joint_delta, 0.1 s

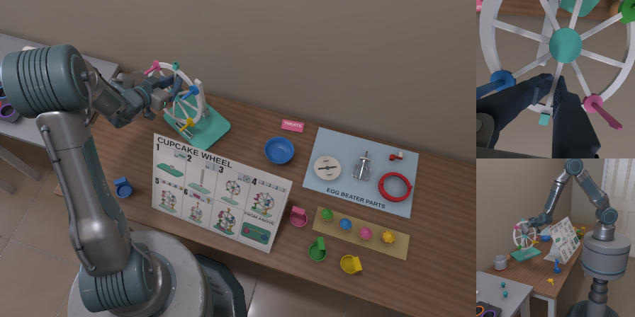R joints -32 35 124 54 -49 -14, 618 186 256, 87 -18 -45, 23 97 7, 7. Torso joints 248. Base. Camera 41 -287 1161, 39 19 -90, 37 -93 -3

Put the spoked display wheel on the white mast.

R497511483547402461493 B500500500
